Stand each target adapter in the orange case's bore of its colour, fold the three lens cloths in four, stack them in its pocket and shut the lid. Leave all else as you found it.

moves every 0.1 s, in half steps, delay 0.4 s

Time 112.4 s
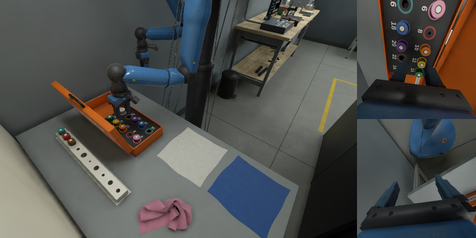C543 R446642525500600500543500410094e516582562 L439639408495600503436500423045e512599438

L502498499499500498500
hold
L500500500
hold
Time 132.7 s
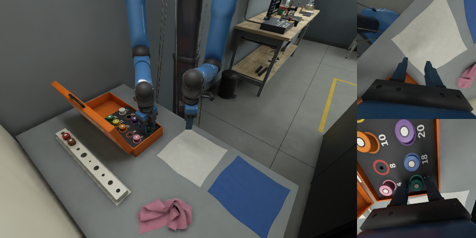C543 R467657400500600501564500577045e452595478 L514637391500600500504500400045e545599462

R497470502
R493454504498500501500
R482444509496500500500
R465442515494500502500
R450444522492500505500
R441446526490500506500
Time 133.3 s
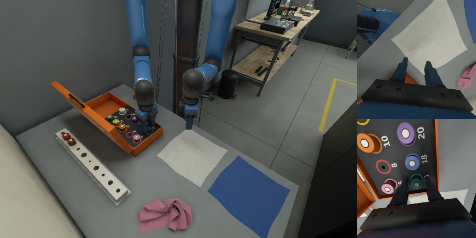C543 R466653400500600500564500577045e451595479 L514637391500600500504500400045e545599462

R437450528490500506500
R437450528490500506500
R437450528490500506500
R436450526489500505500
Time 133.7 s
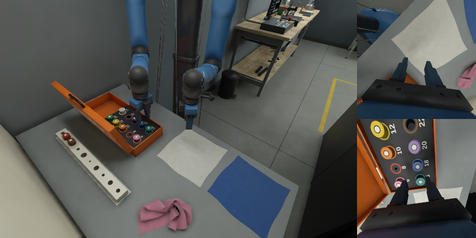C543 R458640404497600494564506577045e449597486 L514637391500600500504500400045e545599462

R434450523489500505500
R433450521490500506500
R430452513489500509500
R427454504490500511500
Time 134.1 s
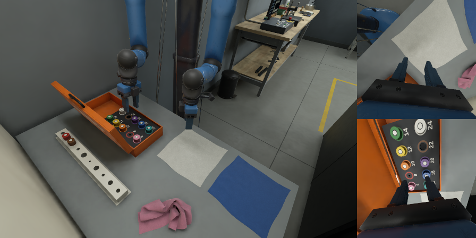C543 R443629410494599486563515576045e446598494 L514637391500600500504500400045e545599462

R426454499490500511500
R425456498488500510500
R423456499488500510500
R423454499488500510500
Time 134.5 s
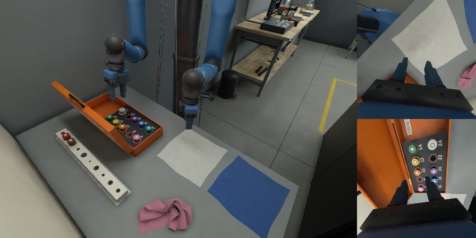C543 R426616413488596476562526574045e445598496 L514637391500600500504500400045e545599462

R425454498490502511500
R425454498490502511500
R425458493491500508500
R427464489494500506500
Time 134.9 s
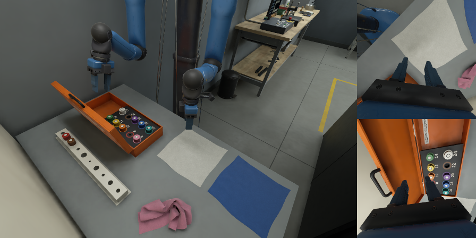C543 R409606413481593467559537572045e442598494 L514637391500600500504500400045e545599462

R430476478500500500500
R433488464506500494500
R433496457512500493500
R435500453515500490500
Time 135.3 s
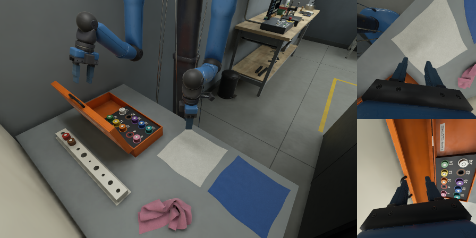C543 R395598412476589462557545569045e437597487 L514637391500600500504500400045e545599462

R437504452516500488500
R439506456515500486500
R449520461515500486500
R464542469518502487500
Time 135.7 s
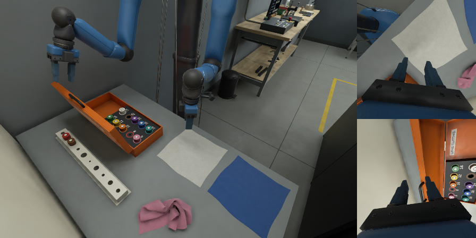C543 R379596404480592467559538571045e424590473 L514637391500600500504500400045e545599462

R477562474519502486500
R485574476519500486500
R492580479518500487500
R499582484512500490500
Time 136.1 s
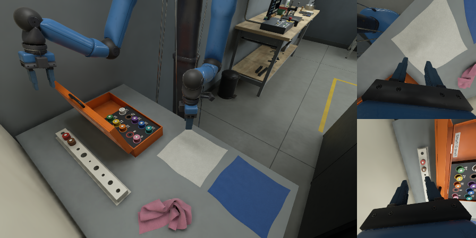C543 R367600395491597480562522575045e414581461 L514637391500600500504500400045e545599462

R504584488507500493500
R509584492
R512582497500500500500
R514584500
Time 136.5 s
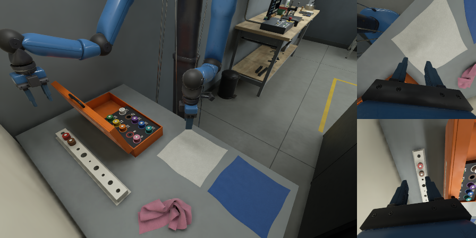C543 R364616390502600494564504577045e409574455 L514637391500600500504500400045e545599462

R514580500
R513574501
R508564502
R506552501
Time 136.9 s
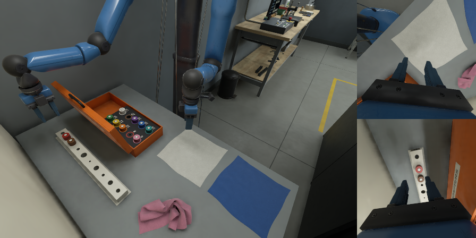C543 R366635388504600496564500577045e410575455 L514637391500600500504500400045e545599462

R503536501
R501520502
R501510502
hold
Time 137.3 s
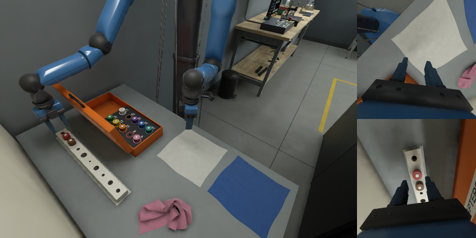C543 R368651388504600496564500577045e410574454 L514637391500600500504500400045e545599462

hold
R500500500
hold
hold
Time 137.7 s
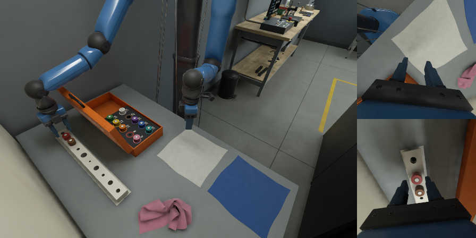C543 R368655389504600496564500577045e410574454 L514637391500600500504500400045e545599462

R500500500
R500502500
R500506500
R500508500
R501510502
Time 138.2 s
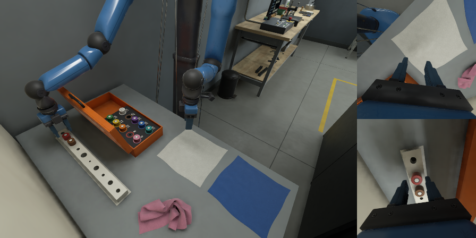C543 R368655389504600496564500577045e410573453 L514637391500600500504500400045e545599462

R500510500
R500510500
R500510500502500499500
R501510502
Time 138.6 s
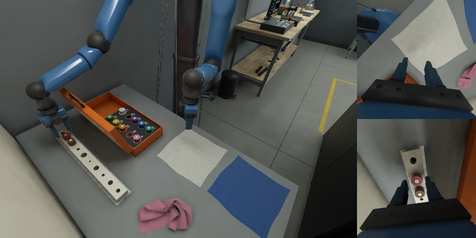C543 R368657389504600496564500577045e410573453 L514637391500600500504500400045e545599462

R500510500
R501512502
R500508500
R501506502500498500500
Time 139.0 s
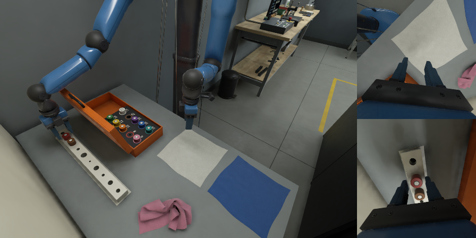C543 R368659389504600497564500577045e408570451 L514637391500600500504500400045e545599462

R500502500
hold
hold
R500500500500500500460
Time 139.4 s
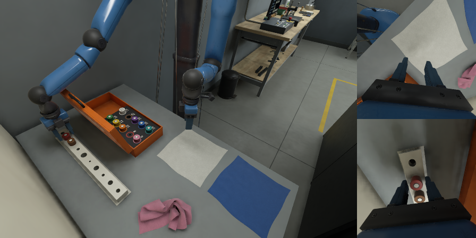C543 R368661389505600497564500577045e407569450 L514637391500600500504500400045e545599462

R500500500500500500460
R500498500500500500460
R500498500500500500462
hold
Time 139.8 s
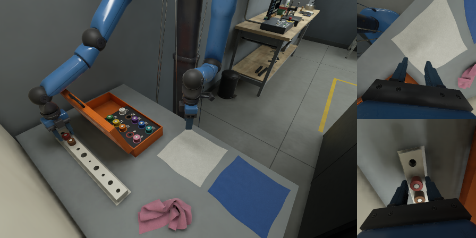C543 R368662389505600497563500577045e407568450 L514637391500600500504500400045e545599462

hold
hold
hold
hold
hold
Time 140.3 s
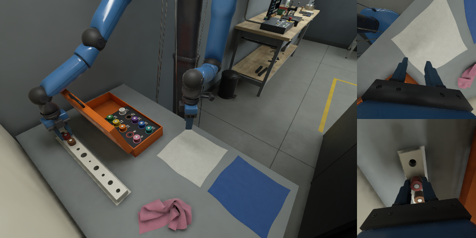C543 R368662389505600497563500577031e407568449 L514637391500600500504500400045e545599462

R500494500
R500486500
R500472500
R499458503
R499444503
R497432499
R492422495501502502500
R487416494
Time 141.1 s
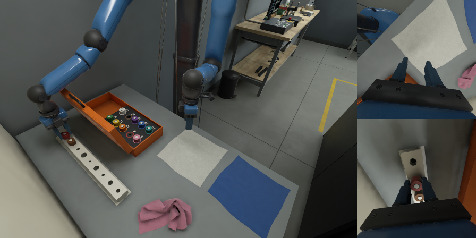C543 R368657388505600497563500577031e409573453 L514637391500600500504500400045e545599462

R486414497498500501500
R485414498
R487416501498500501500
R488414500497500502500
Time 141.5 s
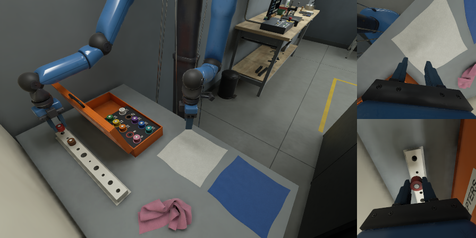C543 R367641388503600497564500577031e411575455 L514637391500600500504500400045e545599462

R492416503494500506500
R496418505491500508500
R503422508486500511500
R506422510480500517500
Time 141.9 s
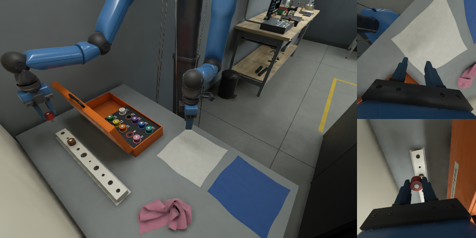C543 R364622388502600495564502577031e409574455 L514637391500600500504500400045e545599462

R510424512478500518500
R513428513478500518500
R522440517477500517500
R537456524481500514500
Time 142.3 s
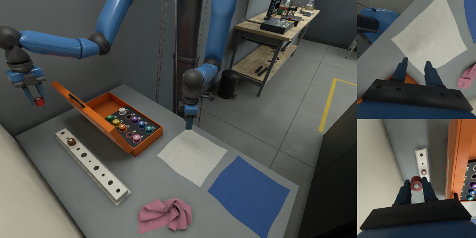C543 R364602389492598483563518576031e411577458 L514638391500600500504500400045e545599462

R554474532484500512500
R564488538484500512500
R569494542487500513500
R573494544486500511500
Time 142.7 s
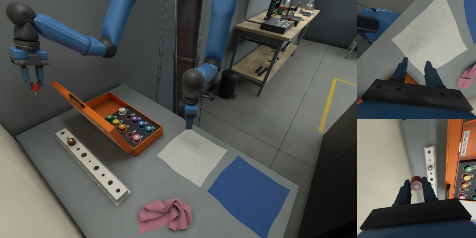C543 R368590393481593469560536572031e417584464 L514637391500600500504500400045e545599462

R572496542488500510500
R571502538491500508500
R569518523498500501500
R567538510506500494500
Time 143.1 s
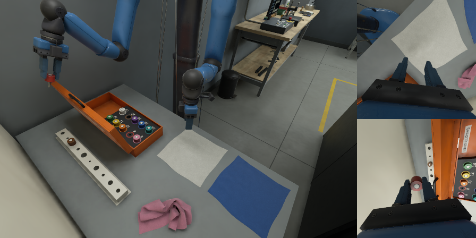C543 R382587401472587459556550567031e430593476 L514637391500600500504500400045e545599462

R567550498512500490500
R568558492516500488500
R568560492516500485500
R568560495516498485500
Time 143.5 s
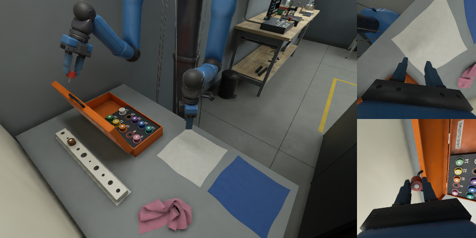C543 R398589408469584455554555564031e439597487 L514637391500600500504500400045e545599462

R568558495516498485500
R570556494516500485500
R567556491516500485500
R564558486516500485500
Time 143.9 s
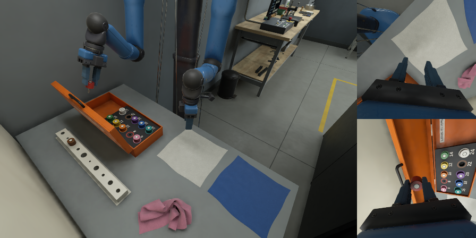C543 R413602407477591465559541570031e442597489 L514637391500600500504500400045e545599462

R559560477516500485500
R552560470516500485500
R547560466516500485500
R544562465515500486500
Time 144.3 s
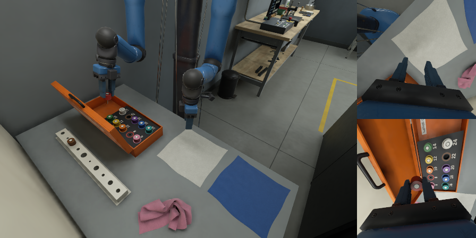C543 R428615405487597477562526574031e444597487 L514637391500600500504500400045e545599462

R535562469512500490500
R524562475509498492500
R514558484504500495500
R506552494501500497500
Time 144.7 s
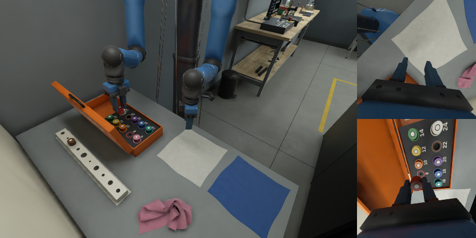C543 R439629398498600490564508576031e445595478 L514637391500600500504500400045e545599462

R502542499
R498532501
R498522501
R500512500
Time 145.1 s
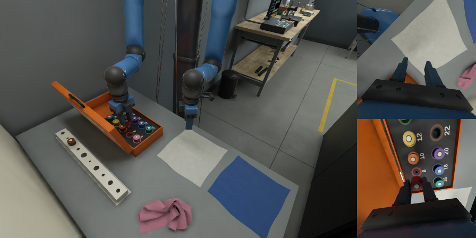C543 R444644393504600497564500577031e445594475 L514637391500600500504500400045e545599462

hold
R500500500
hold
hold
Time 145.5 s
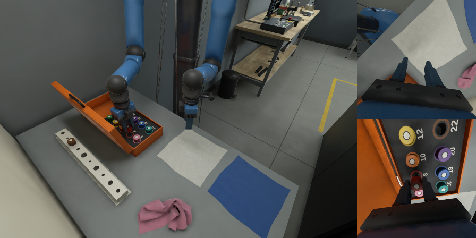C543 R444650393504600496564500577031e445594475 L514637391500600500504500400045e545599462

hold
R500500500
R502502499
R502502499
R500502500
R500502500
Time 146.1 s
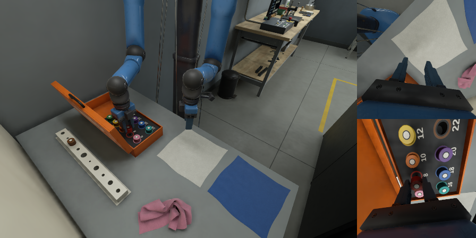C543 R444650393504600496564500577031e445594475 L514637391500600500504500400045e545599462

R500504500
R500506500
R500508500
R500510500
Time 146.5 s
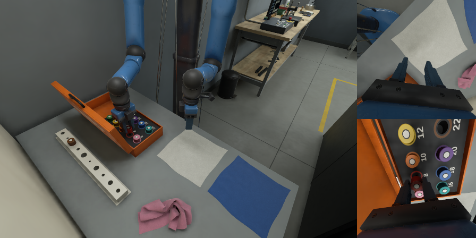C543 R444651393504600497564500577031e445594475 L514637391500600500504500400045e545599462

R500510500
R500508500
R500508500
R500510500
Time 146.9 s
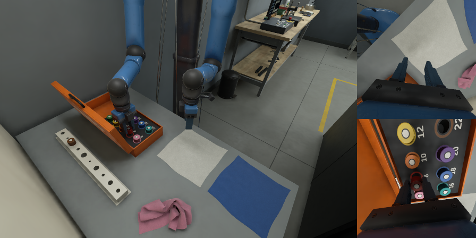C543 R444653393504600496564500577031e445594475 L514637391500600500504500400045e545599462

R500510500
R500510500
R500510500
R500508500
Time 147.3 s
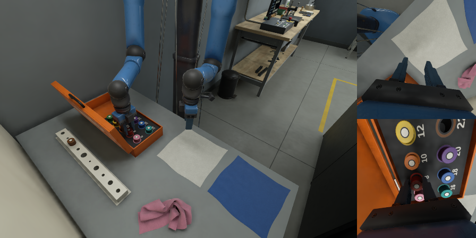C543 R444655393504600496564500577031e445594475 L514637391500600500504500400045e545599462

hold
hold
R500502500500500500514
hold
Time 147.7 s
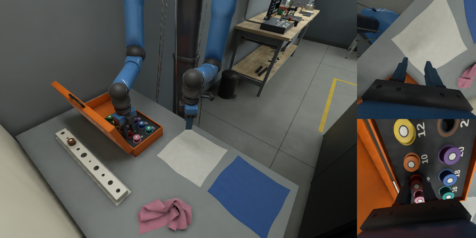C543 R444657393504600497564500577031e445594475 L514637391500600500504500400045e545599462

hold
hold
hold
hold
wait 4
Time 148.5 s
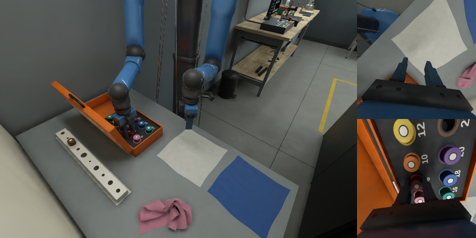C543 R444657393504600497564500577037e445594475 L514637391500600500504500400045e545599462

R499494503
R499484503
R498470501
R497452502497500499500
R489438509494500499500
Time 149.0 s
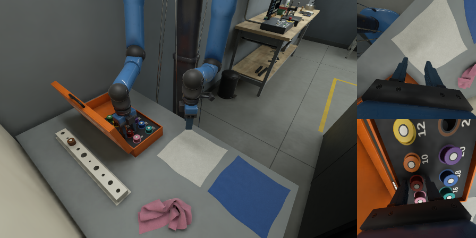C543 R444657393504600497564500577045e445594475 L514637391500600500504500400045e545599462

R478430521490500499500
R470428528484498501500
R465428531481498500500
R463430535481498500500
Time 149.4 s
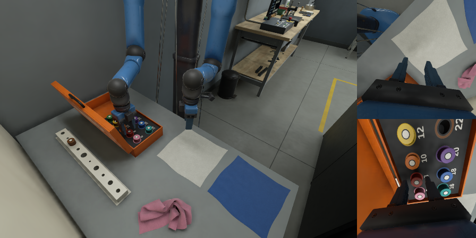C543 R443649394504600495564501577045e445594477 L514637391500600500504500400045e545599462

R462430533481498500500
R457432529482500502500
R451436524483500503500
R443442519483498506500
